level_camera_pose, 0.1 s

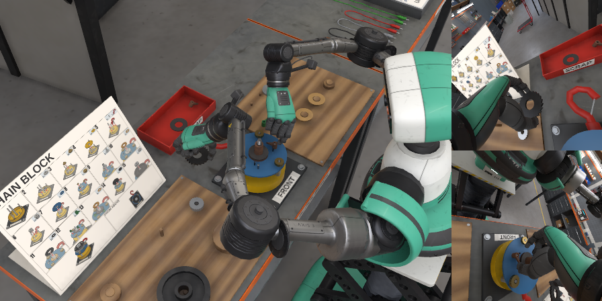R 141 1018 896, -21 98 -7, 30 0 -96, 24, tips 16 20 124, 15 74 126, 6 43 74, -10 40 66, -21 39 60. L -79 1050 851, -3 100 2, 97 3 -26, 59, tips 15 -9 124, 24 -83 125, 6 -83 125, -10 -43 56, -22 -42 51. Base. Camera 2048, 0 77 63, 100 0 0
R535755474479598493530500404024t500500500i500500500m500500500r500500500l500500500 L480762463497600502597503474059t500500500i500500500m500500500r500500500l500500500 B500500500

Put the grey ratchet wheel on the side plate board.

R534756473479598493530500404023i499500500 L480767449499600501596502474044t501477497i499512499m500511498r500500501
